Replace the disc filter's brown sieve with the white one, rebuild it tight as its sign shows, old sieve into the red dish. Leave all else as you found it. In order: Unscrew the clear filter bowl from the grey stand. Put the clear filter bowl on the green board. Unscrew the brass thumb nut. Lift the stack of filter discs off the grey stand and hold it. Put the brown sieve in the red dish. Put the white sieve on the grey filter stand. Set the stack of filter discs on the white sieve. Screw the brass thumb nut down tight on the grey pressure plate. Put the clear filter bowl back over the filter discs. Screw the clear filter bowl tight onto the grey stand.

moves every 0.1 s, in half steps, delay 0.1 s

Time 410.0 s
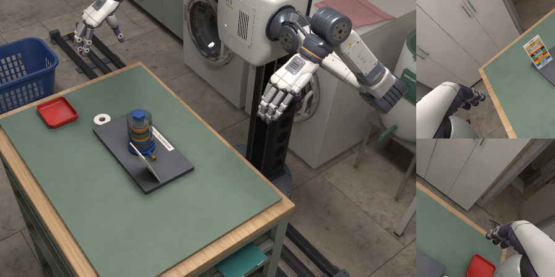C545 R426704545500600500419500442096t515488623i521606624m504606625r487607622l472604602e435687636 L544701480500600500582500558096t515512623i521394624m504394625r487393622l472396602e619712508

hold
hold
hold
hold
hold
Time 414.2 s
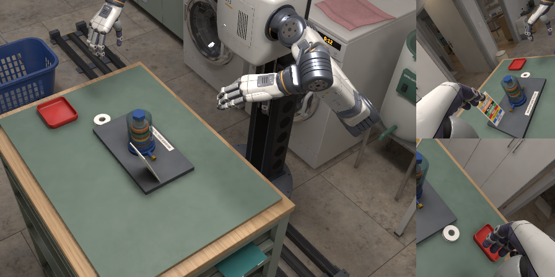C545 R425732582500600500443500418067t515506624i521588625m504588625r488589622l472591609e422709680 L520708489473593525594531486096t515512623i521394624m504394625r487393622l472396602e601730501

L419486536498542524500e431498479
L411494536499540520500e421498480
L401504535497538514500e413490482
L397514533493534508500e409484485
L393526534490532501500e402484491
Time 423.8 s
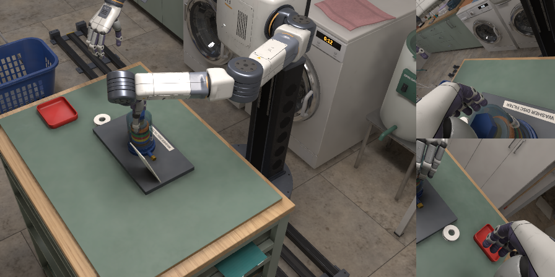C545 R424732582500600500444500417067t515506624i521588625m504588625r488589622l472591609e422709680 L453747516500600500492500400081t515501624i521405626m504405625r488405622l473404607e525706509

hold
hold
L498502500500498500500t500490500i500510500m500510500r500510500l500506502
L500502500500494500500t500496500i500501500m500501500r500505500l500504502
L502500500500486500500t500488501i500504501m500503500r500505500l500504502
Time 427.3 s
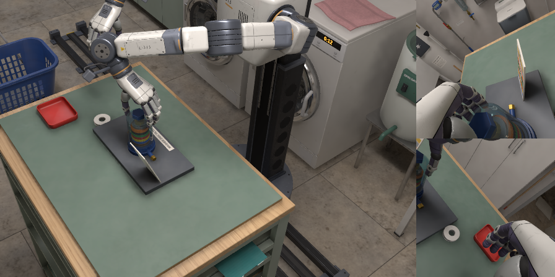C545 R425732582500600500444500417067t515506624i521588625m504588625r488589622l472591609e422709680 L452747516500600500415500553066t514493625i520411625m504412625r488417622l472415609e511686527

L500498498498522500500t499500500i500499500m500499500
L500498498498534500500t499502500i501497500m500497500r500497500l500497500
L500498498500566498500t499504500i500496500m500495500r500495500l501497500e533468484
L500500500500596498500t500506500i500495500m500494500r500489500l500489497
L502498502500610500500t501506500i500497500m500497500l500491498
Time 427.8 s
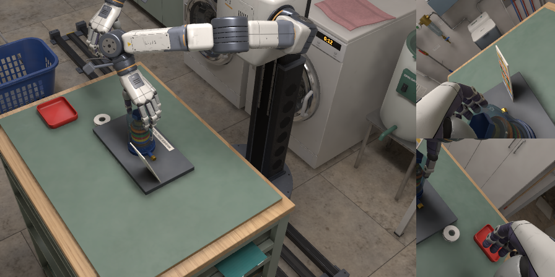C545 R424732582500600500444500417067t515506624i521588625m504588625r488589622l472591609e422709680 L452747515500600500449500586076t514498625i521407625m503407625r488411622l473410608e518680523

L502498502500612500500t501503500e576470453
L500498500500612500500r500498500l500499500
L500500502500612500500e586494448
L500502502502612500500
L502502500500612500500e592522447
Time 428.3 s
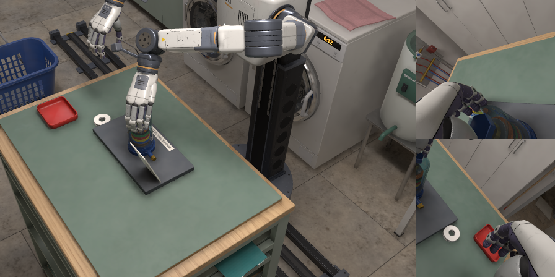C545 R425732582500600500444500417067t515506624i521588625m504588625r488589622l472591609e422709680 L452747516501600500547500589080t515501625i521405625m503406625r488405622l472404607e540677510

L504500498500608500500
L504500500502604500500
L502500500502594500500e554540468
L500502498502586502500
L498500498502580500500
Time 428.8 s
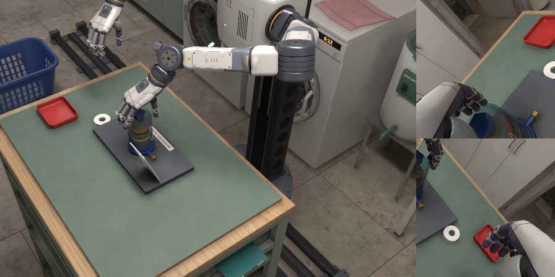C545 R425732582500600500444500417067t515506624i521588625m504588625r488589622l472591609e422709680 L453747516500600500598500519080t515501625i521405625m503406625r488405622l472404607e556686501

L498502496500580500500e506570478
L500500496500582500500
L502502496500586500500
L500500498500592500500
L500502500500598500500
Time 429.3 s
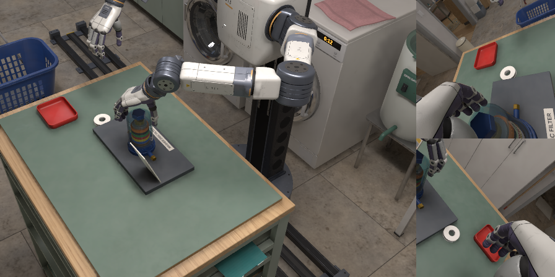C545 R425732582500600500444500417067t515506624i521588625m504588625r488589622l472591609e422709680 L453747515500600500584500446080t515501625i521405625m503406625r488405622l472404607e553702497

L500502500500604500500
L500502500500612500500e397516535
L498502500500614500500
L498498500498606500500
L500498500498570498500
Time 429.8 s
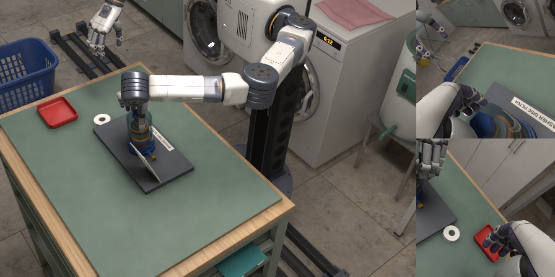C545 R425732582500600500444500417067t515506624i521588625m504588625r488589622l472591609e422709680 L453747515499600501504501400080t515501625i521405625m503406625r488405622l472404607e528707507

hold
L502502498498504498500
L502500498
Lt500495500i500506500m501506500r500505500l500505502
L498500500498498500500t500499500i500501500m501501500r500506500
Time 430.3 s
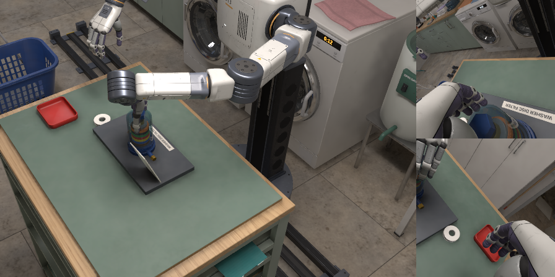C545 R425732582500600500444500417067t515506624i521588625m504588625r488589622l472591609e422709680 L453747515500600500492500400078t515500625i521406625m504407625r488406622l472405607e524707509

L498502500498494500500t501491501i500505501m500502500r500506500l500505502
L500500500500486500500t500496500i500505500m500505500r500504500l500504501
L502500500500476500500t500497500i500504500m500505500r500504500l500504501
L502500500500452500500t500504499i500497499m500505500e550494470
L500500498500426502500t501498500i500501500m500501500r500503500l500502500
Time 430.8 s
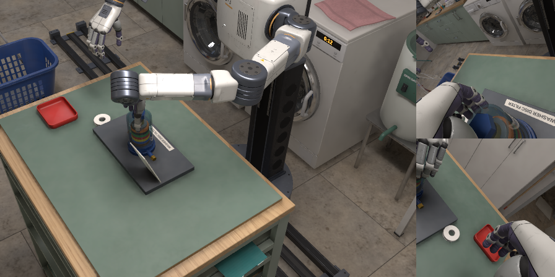C545 R424732582500600500444500417067t515506624i521588625m504588625r488589622l472591609e422709680 L453747516501600500511499401070t514497625i521410625m504412625r488414622l472412609e530707506

L502498498500402502500t501488500i500506500m500503499
L502498498500390502500t501478499i500512500m500505499e603482459
L500498500500390502500t501478498i500512500m500507499
L500498502500396502500t502478498i499515500m500511499r500502500l500502500
L498498502502404502500r500503500l500503500e554448496
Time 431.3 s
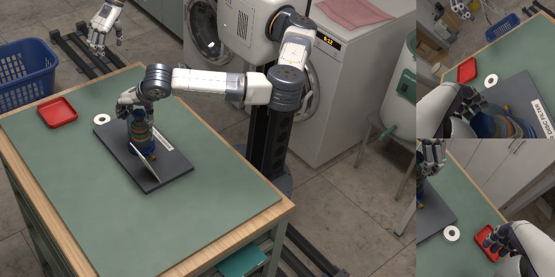C545 R425732582500600500444500417067t515506624i521588625m504588625r488589622l472591609e422709680 L453747516501600499586499449067t515492625i521411625m504411625r488416622l472414609e553702497

L498498502502412502500
L498498502500416502500t501478498
L500498502500418500500
L498498502500418500500e486442521
L498498500500416500500t501477498r500503499e468438530
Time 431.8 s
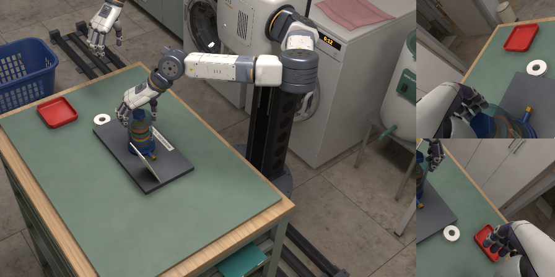C545 R425732582500600500444500417067t515506624i521588625m504588625r488589622l472591609e422709680 L453747516501600500598499522066t515493625i521412626m504412625r488418622l472417609e556687500

L498498500500406500500
L498498500500396500500
L498498500500390502500e418462548
L498498500500386502500
L498498498500380500500e401482561
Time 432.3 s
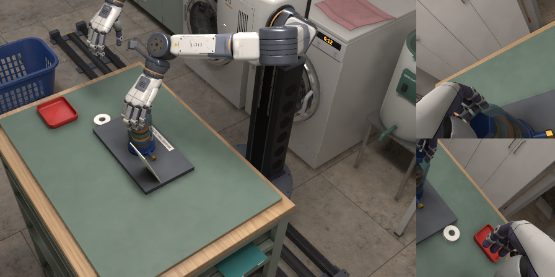C545 R425732582500600500444500417067t515506624i521588625m504588625r488589622l472591609e422709680 L453747516499600500541500591066t515494625i521412626m504412625r488419621l472417609e539677511

L498498498500380498500
L498498498498382498500
L498498498500382498500e414526554
L500498498500380500500
L500498498500380500500
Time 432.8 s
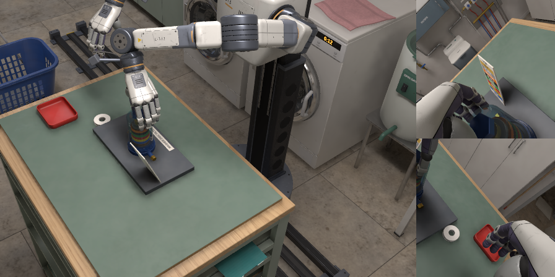C545 R425732582500600500444500417067t515506624i521588625m504588625r488589622l472591609e422709680 L452747515499600500441500581066t513494624i521413626m504413625r487420621l472417609e517681524

L500498500500414498500
L500498500502462498500
L500498500502490500500
hold
Lt504478498i500511499m501508499r500501500
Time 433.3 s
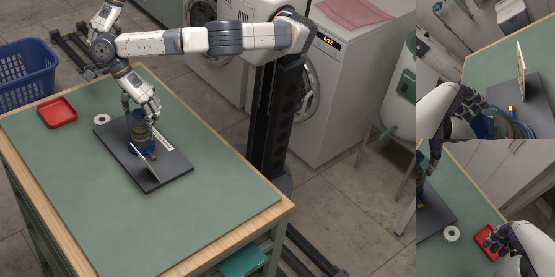C545 R425732582500600500444500417067t515506624i521588625m504588625r488589622l472591609e422709680 L452747515500600499415500552066t513494624i521413626m504413625r487419621l472417609e511686527

L500498500502504498500t501490500i500505500m500504500
L500498500502510498500t500501500i500499500m500499500r500499500e502490502
L498498500502518500500t499503500i500498500m500497500r500497500l500497500
L500500502502528500500t499504500i500496500m500495500r500495500
L500500502502556500500t500506500i500493500m500494500r500487500l500488497
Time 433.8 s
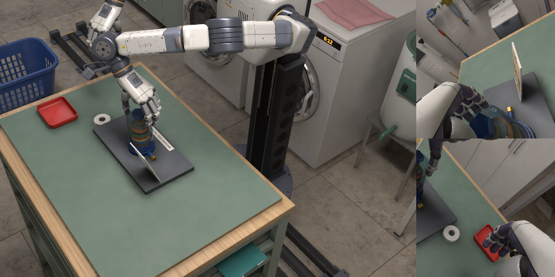C545 R425732582500600500444500417067t515506624i521588625m504588625r488589622l472591609e422709680 L452746515500600500422500562072t513497624i521410626m504409625r487416621l472414609e513684527

L500500500500588500500t501504500i500495500e548464473
L500500502500606500500t502502500i500498500
L502500502500612500500
L502500502500612500500e580480450
L502500502500612500500
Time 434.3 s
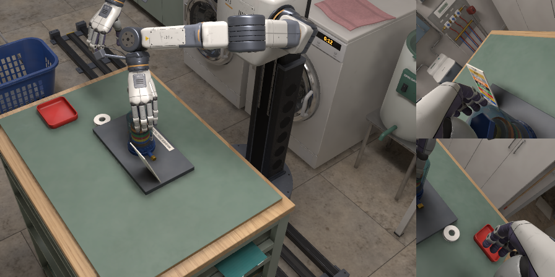C545 R425732582500600500444500417067t515506624i521588625m504588625r488589622l472591609e422709680 L452746515500600500501500600081t515501624i521405626m504405625r487405621l472404606e529676517

L502500502500612500500e590504446
L502500502502612500500
L502500500502610500500e586530450
R500500500 L502502498500606500500
L500502498500598500500
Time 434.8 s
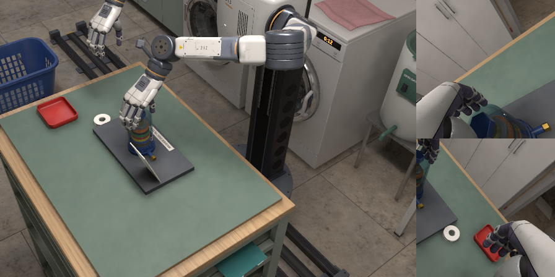C545 R425732582500600500444500417067t515506624i521588625m504588625r488589622l472591609e422709680 L453746516500600499585500553081t515501624i521405626m504405625r487405621l472404606e551681504

L500502498502586500500
L500500498502580500500
L500500498502582500500
L500500496502582500500e497570482
L500502496500584500500
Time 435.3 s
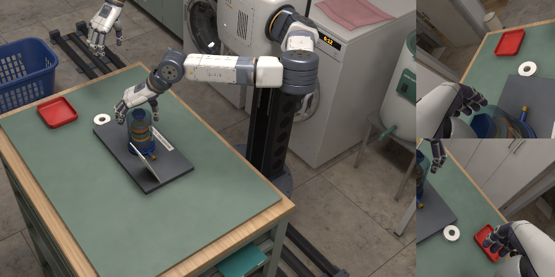C545 R425732582500600500444500417067t515506624i521588625m504588625r488589622l472591609e422709680 L453746516500600500598500480081t515501624i521405626m504405625r487405621l472404606e557695498

L502504496500590500500
L500502500500596500500
L500500500500604500500
L498500500500610500500e407520531
L498502500500612500500
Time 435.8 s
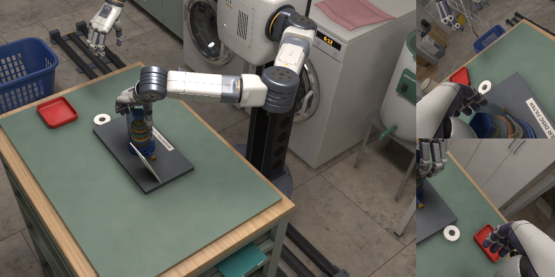C545 R425732582500600500444500417067t515506624i521588625m504588625r488589622l472591609e422709680 L453746515500600500556500417081t515501624i521405626m504405625r487405621l472404606e546705499

L498502500498612500500
L500500500498582500500
L500498500498536498500
L502498498498508498500
hold
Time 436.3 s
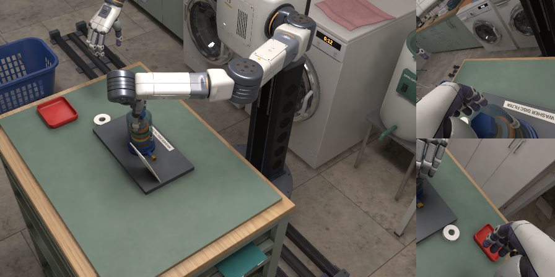C545 R424732582500600500444500417067t515506624i521588625m504588625r488589622l472591609e422708680 L453746515500600501492501400081t515501624i521405626m504405625r487405621l472404606e524707509

Lt500498500i500501500m500502500r500504500l500504502
Lt500492500i500506500m500506500r500505500l500508503
L498502500498498500500t500493501i500503500m500502500l500504502
L500500500498490500500t500495500i500504500m500505500r500506500l500505501e512492495
L502500500500480500500t500497500i500504500m500505500r500506500
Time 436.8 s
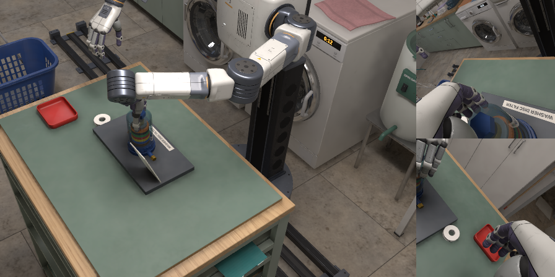C545 R424732582500600500444500417067t515506624i521588625m504588625r488589622l472591609e422709680 L453747515500600499495499400071t515495625i521409626m504409626r487411621l472410609e525706509

L502500500500458500500t500503500
L500498500500432500500t501499500i500501500m501500500l500501500
L502500498500408502500t501489500i500504500m500502499e592492453
L502500498500394502500t501479499i500509500m500505499
L502500500500390502500t502477498i499512500m500507499
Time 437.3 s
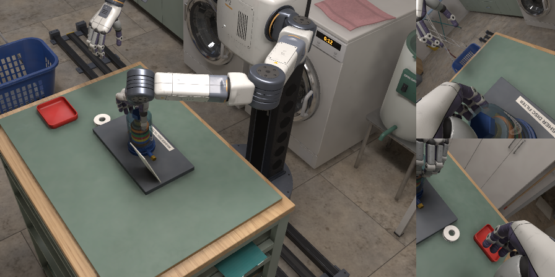C545 R425732582500600500444500417067t515506624i521588625m504588625r488589622l472591609e422709680 L453747515501600499556499417067t514493625i521410625m504411625r487415621l472413609e543705500

L500498502502394502500i499513500e582468480
L498498502502400502500t502478498i499516500m500510499r500502500l500502500
L498498502500408502500e540440503
L498498502500412502500
L498498502500416502500
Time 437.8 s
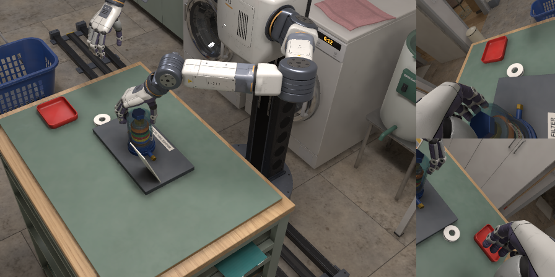C545 R425732582500600500444500417067t515506624i521588625m504588625r488589622l472591609e422709680 L453747516501600499599499489066t515493625i521411626m504412625r487417621l472415609e557693498

L498498500500416502500e489446519
L498498500500416500500e472442526
L498500500500408500500
L496500500500398502500e437454540
L496498500500390502500
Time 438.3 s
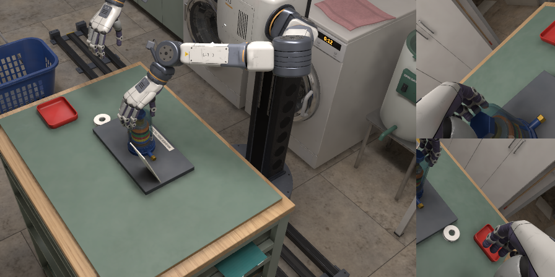C545 R425732582500600500444500417067t515506624i521588625m504588625r488589622l472591609e422709680 L453746516500600500577500564066t515493625i521412626m504412625r487417621l472415609e549680505

L496498498500386500500e410468554
L496500498500382500500
L498500498498382500500i500513499m501508499e403494559
L498498498500378500500
L498498496500380500500e416522554
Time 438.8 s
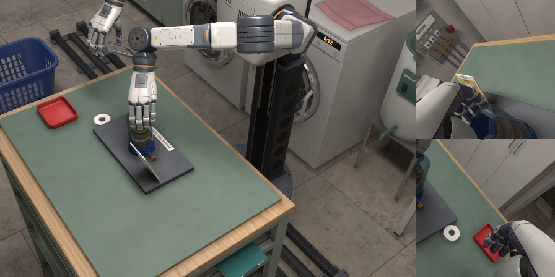C545 R425732582500600500444500417067t515506624i521588625m504588625r488589622l472591609e422709680 L452746515499600500483500599066t513494624i522413626m504413625r487417621l472415609e526677519

L498500496500380500500
L500498498500382498500
L500498498502406498500t505475498i499512500e447538534
L500500498502450498500
hold
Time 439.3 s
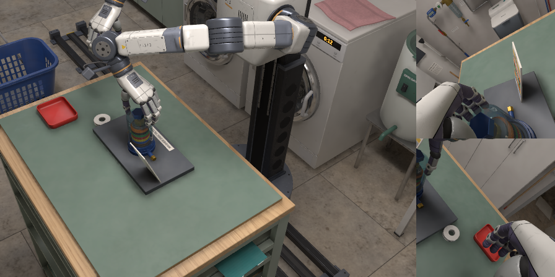C545 R424732582500600500444500417067t515506624i521588625m504588625r488589622l472591609e422709680 L452746515500600500415500553066t512494624i521412626m504412625r487417621l472415609e511685528

L502500500500498500500
Lt506476498m500508499
hold
L500500498502504500500t502488500i499506500m500504500
L500500498502508500500t499500500i501500500m501500500
